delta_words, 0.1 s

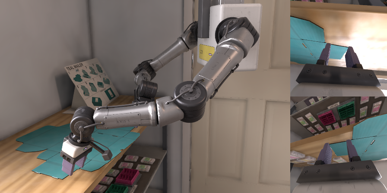R -48 445 1217, -31 94 15, -44 0 -90, 44. L -245 445 814, -31 94 15, -44 0 -90, 44. Base. Camera 483, -1 26 97, 100 2 0

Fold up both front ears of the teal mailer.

R left 1 down 19 near 4 L right 3 down 19 away 3 tipaway 0
